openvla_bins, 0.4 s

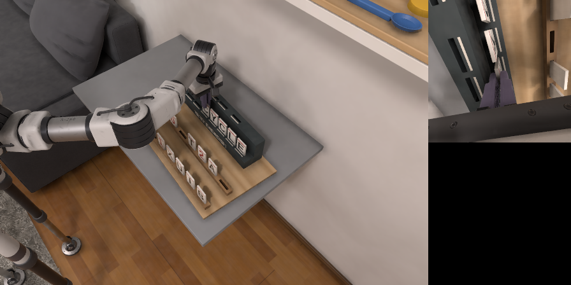R -29 -139 1198, 0 59 80, -82 46 -34, 5. Base. Camera 987, 0 -59 -81

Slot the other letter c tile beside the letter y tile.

128 130 130 128 129 129 46 128 128 128
